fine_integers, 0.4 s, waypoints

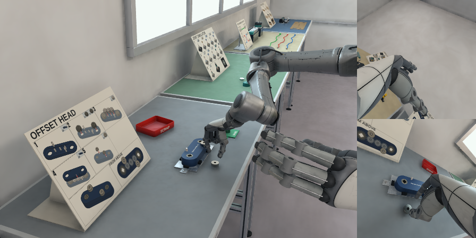R 579 -27 55, 2 -1 -100, 87 -49 3, 19, tips 14 26 134, 17 75 135, 7 48 73, -11 45 65. L 339 582 419, 83 -54 11, -50 -82 -29, 104, tips 9 10 133, 25 -112 135, 6 -113 135, -11 -113 131. Base. Camera 349 1083 654, 29 -88 -39, -95 -31 1
57879,-2667,5453,26963,15703,224,1914,1448,2576,13424,1668,7466,13507,721,4754,7328,-1107,4468,6527,33883,58236,41920,17771,-8297,21753,10370,877,987,13310,2492,-11247,13484,647,-11253,13532,-1140,-11316,13132,0,0,0

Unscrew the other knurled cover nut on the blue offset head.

62450,-7856,7219,29047,11286,66,1962,1409,2551,13422,1669,7479,13506,677,4772,7818,-1106,4355,7129,33912,58193,41923,17767,-8314,21759,10370,877,986,13311,2492,-11248,13484,647,-11252,13532,-1140,-11316,13132,0,21,-1
